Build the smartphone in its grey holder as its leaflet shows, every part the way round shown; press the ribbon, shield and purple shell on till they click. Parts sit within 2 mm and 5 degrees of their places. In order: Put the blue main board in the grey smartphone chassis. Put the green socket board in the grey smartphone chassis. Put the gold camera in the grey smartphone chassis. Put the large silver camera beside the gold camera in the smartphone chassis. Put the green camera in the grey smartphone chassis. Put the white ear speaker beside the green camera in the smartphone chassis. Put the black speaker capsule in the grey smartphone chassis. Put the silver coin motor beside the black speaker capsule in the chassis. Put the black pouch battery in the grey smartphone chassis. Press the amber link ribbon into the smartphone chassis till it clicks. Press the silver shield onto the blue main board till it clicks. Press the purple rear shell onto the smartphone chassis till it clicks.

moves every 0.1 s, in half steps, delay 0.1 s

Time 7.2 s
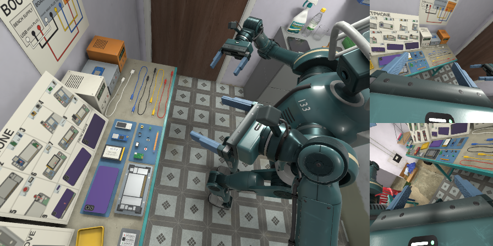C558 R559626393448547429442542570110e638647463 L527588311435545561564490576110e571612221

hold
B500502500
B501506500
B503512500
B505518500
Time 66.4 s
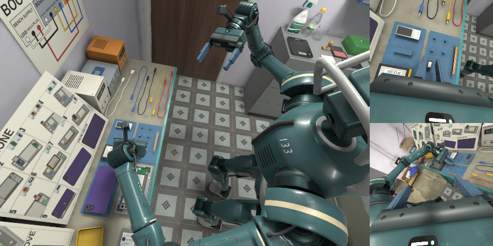C558 R540606376448547429442541570110e616636433 L476681338508578562599499488022e507638238

L500520502
L500522500500502500500
L500516498
L500508500
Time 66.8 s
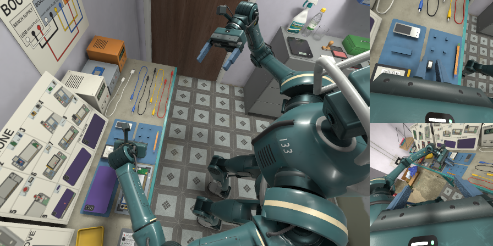C558 R540606376448547429442541570110e616636433 L476684338509578562599499487022e508639238

hold
hold
L500500500500500500497
L500500500500500500508
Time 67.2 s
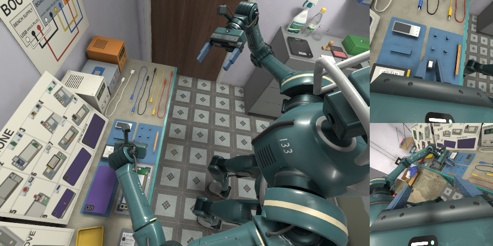C558 R540606376448547429442541570110e616636433 L476685338509578562599499487022e508640239

hold
L500500500500500500497
hold
L500500500500500500496
hold
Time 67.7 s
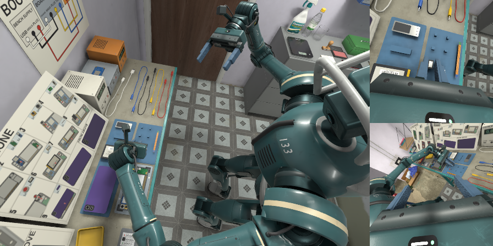C558 R540606376448547429442541570110e616636433 L476685338509578562599499487017e508640239

L500500500500500500497
hold
L500500500500500500497
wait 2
L500500500500500500496
L500500500500500500508
L502498498
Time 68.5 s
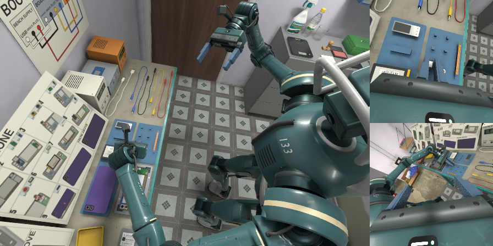C558 R540606376448547429442541570110e616636433 L476685338509578562599499487012e508640239

L501482494
L500466484e496476482
L502462456
L503466425
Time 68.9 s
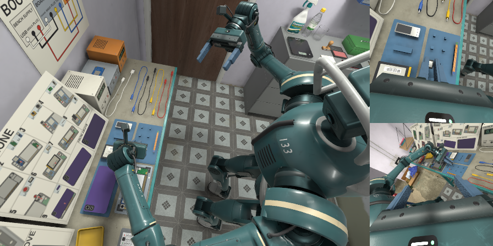C558 R540606376448547429442541570110e616636433 L476680335509578562599500487013e507637236

L503480413
L503494415
L504508427
L503516442
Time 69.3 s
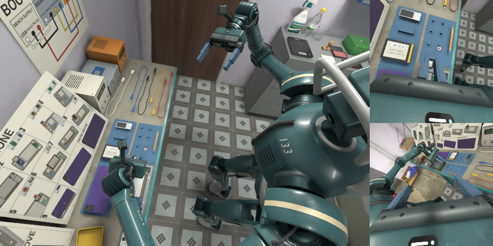C558 R540606376448547429442541570110e616636433 L477677316508578562599500487013e512633221

L502522465
L501522485
L499516496
hold
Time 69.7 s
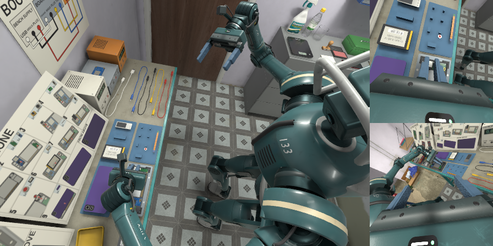C558 R540606376448547429442541570110e616636433 L477681310509578562599499487013e516634215

hold
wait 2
L500504502502500502500
L500508502
L500510500502500502500
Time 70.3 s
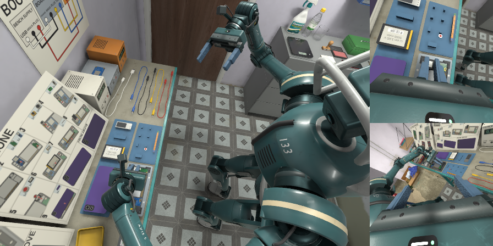C558 R540606376448547429442541570110e616636433 L477682310508577563599500487013e516634215

L500508500
L500506500
L500504500
hold
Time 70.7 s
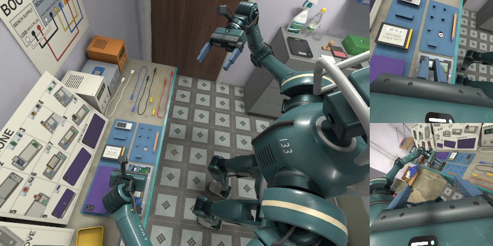C558 R540606376448547429442541570110e616636433 L477684310508577564599501487013e516635215

L500500500500500500514
L500500500500500500510
hold
hold
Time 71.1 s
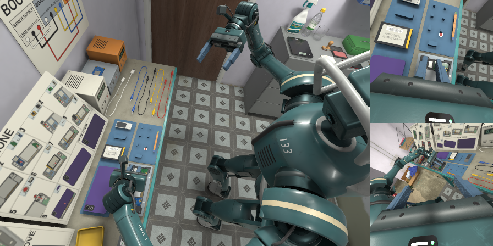C558 R540606376448547429442541570110e616636433 L477684310508577564599501487023e516635215

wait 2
L501482504500498500500
L505466513498494500500
L513464538498488500503
L519474563500480498503
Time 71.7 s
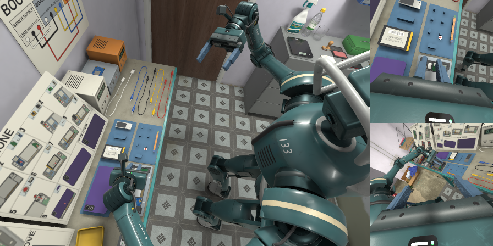C558 R540606376448547429442541570110e616636433 L478680311506577563599501489023e516634215

L523490575500478498495
L523502573498480498500
L520512561498482498500
L515516548500486500500
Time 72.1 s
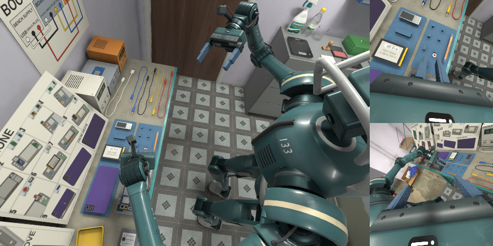C558 R540606376448547429442541570110e616636433 L482678326498578563600500504021e512634223

L509520529500490500500
L503520512500494500500
L501514504500496500500
hold
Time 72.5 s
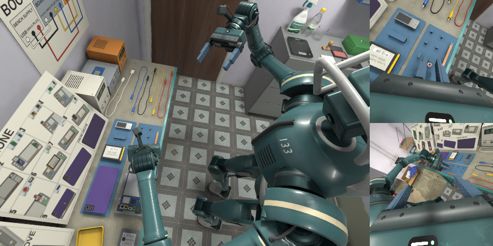C558 R540606376448547429442541570110e616636433 L484682334493578562599500512021e510637228

hold
hold
hold
L500512498
L500524498
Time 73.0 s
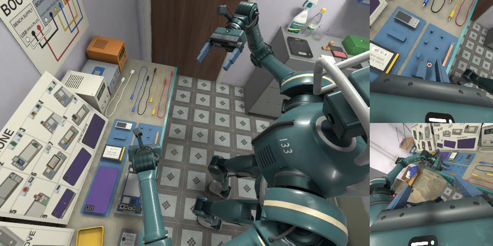C558 R540606376448547429442541570110e616636433 L485682334492578562599500513021e510637228

L500526500
L500520502
L500512500e498498502
hold
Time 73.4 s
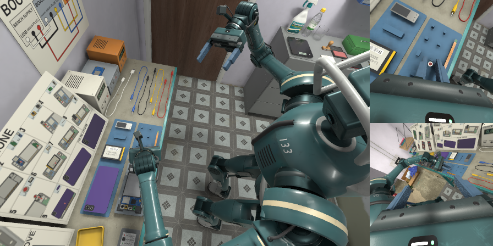C558 R540606376448547429442541570110e616636433 L485688334492578562599499513021e511639228

hold
L500500500500500500497
L500500500500500500496
hold
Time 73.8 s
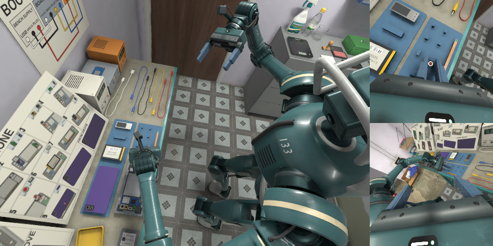C558 R540606376448547429442541570110e616636433 L484688334492578562599500513017e511638228

L500500500500500500497
hold
L500500500500500500497
hold
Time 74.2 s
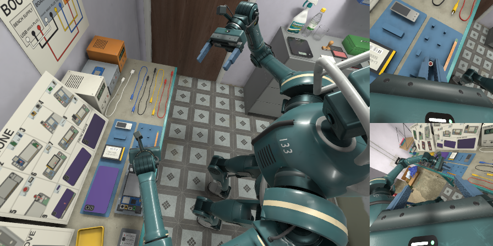C558 R540606376448547429442541570110e616636433 L484688334492578562599500513012e511638228

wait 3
L500496500
L500480500
L497462495
L485454469
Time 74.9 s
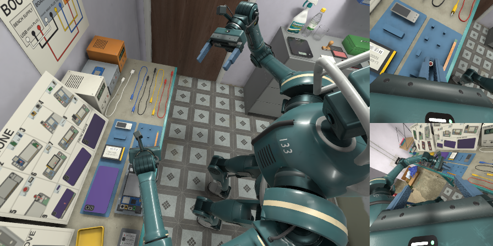C558 R540606376448547429442541570110e616636433 L484686334492578562599500513012e510638228

L470456441
L462472425
L462490425
L466508434
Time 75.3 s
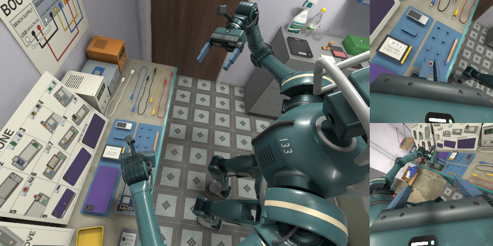C558 R540606376448547429442541570110e616636433 L479677322492578562599500513012e513633220

L474516449
L485522469
L493522487
L499516496
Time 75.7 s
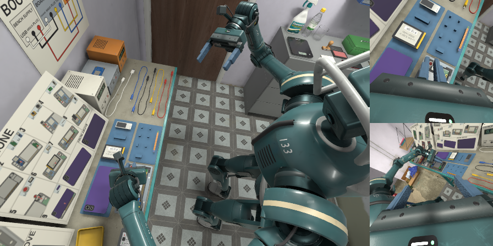C558 R540606376448547429442541570110e616636433 L473680311492578562599499513012e517632213

hold
hold
hold
hold
L500504500
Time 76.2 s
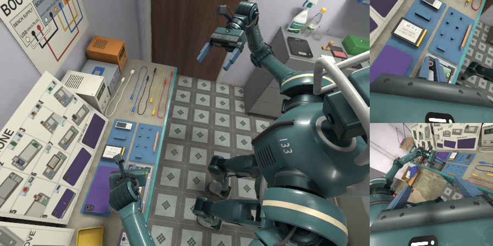C558 R540606376448547429442541570110e616636433 L473682310492578562599500513012e517633213

L500508500
L500508500500500502500
L500504500
L500502500
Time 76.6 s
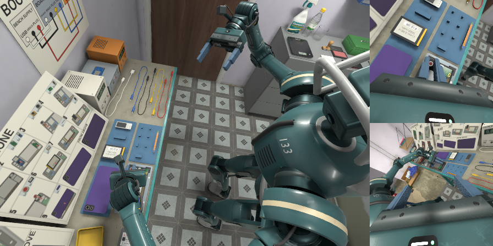C558 R540606376448547429442541570110e616636433 L473683310492578562599500513012e517633213

L500500500500500500509
hold
hold
hold
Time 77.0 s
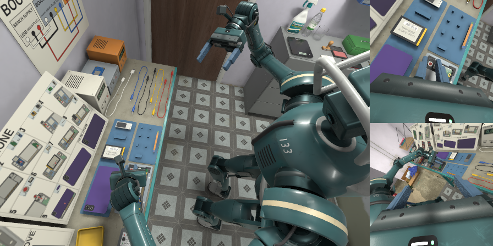C558 R540606376448547429442541570110e616636433 L473683310492578562599500513021e517633213

hold
hold
L498488500500494500500
L497478503500488500540
L492476508500478500540
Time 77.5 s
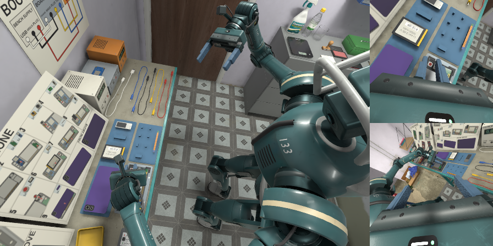C558 R540606376448547429442541570110e616636433 L473681310490578562599500516021e517633213

L484478512500468500540
L481482515500464500534
L477486517500462500500
L476490520500462500500e486496520
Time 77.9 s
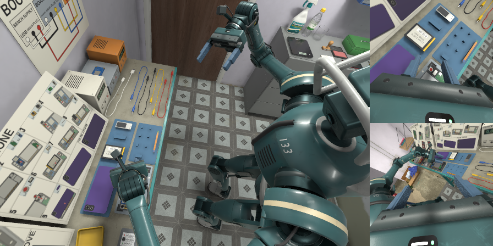C558 R540606376448547429442541570110e616636433 L469677313475578557592500539057e516632214

L475494518500462500500
L475496518502462500500
L473498518502462502500
L473500518500464502500
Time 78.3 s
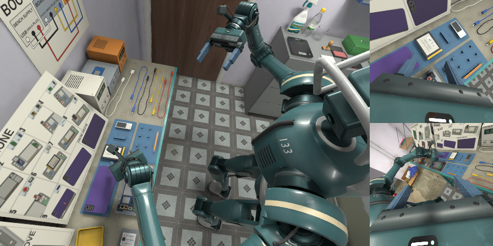C558 R540606376448547429442541570110e616636433 L464676317460578549577500564069e513632220

L474500520500462500500
L476500520500462500500
L475502518500462500500
L475506518500462500500
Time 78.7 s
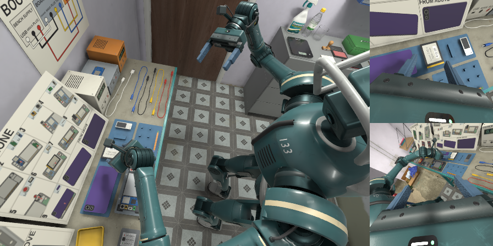C558 R540606376448547429442541570110e616636433 L458676321447577535555500583069e509635229

L477508517500464500500
L479508515500464502500
L482510512500466502500
L486512511500470500500
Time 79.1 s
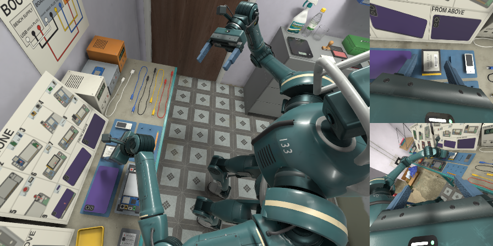C558 R540606376448547429442541570110e616636433 L453677325439577519530500596069e507638241

L492512508500476500500
L495512503500484500500
L498512500500490500500
L500508500
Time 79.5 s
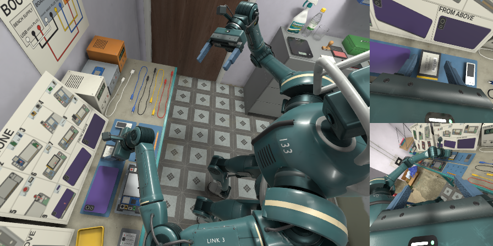C558 R540606376448547429442541570110e616636433 L451680326437577510515499599069e506640249

hold
hold
hold
hold
L500510500
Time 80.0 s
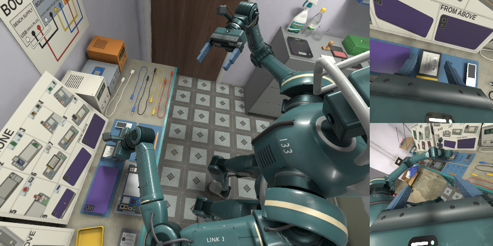C558 R540606376448547429442541570110e616636433 L451681326437577509513499599069e506640250

L500520500
L500520500
L500516500
hold
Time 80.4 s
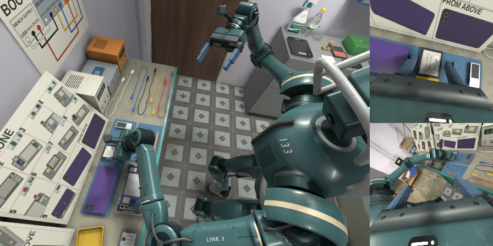C558 R540606376448547429442541570110e616636433 L451685326437577509513499599069e507642250

hold
hold
L500500500500500500496
hold
L500500500500500500496
